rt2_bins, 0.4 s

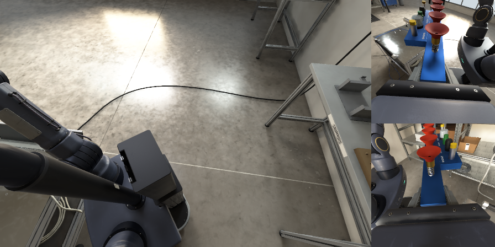R 402 -167 161, 0 87 -50, 100 0 -1, 50. L 403 267 163, 0 -87 -50, -100 0 1, 50. Base. Camera -193 152 735, -25 -43 -87, -87 50 0

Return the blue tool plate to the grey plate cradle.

0 129 128 127 128 128 128 163 129 128 128 128 128 128 162 54 121 173
